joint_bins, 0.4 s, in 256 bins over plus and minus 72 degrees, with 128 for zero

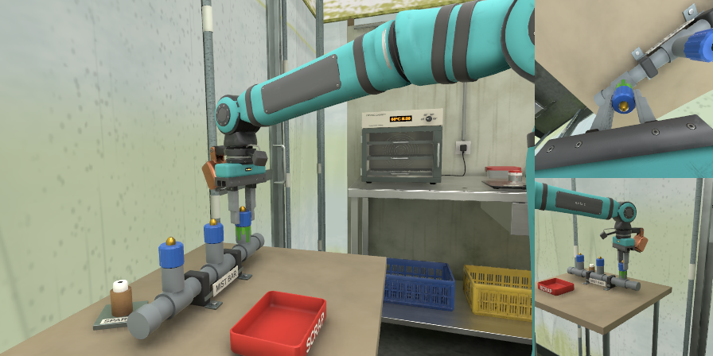R joints 16 -2 101 0 80 -1, 618 -158 113, 0 0 -100, 26 97 0, 34. Camera 192 473 277, 49 -86 -10, -87 -49 -3

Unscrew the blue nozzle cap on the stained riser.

128 128 128 128 129 43 0
